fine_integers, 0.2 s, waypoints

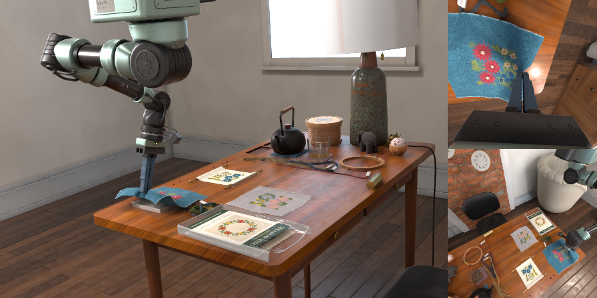R 228 286 800, -28 5 -96, -96 -3 28, 2. Camera -685 -755 1254, 75 61 -25, 62 -78 -8
22767,28559,79994,21185,-20687,-3520,237

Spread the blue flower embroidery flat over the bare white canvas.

22119,28542,78114,22135,-21517,-1963,81
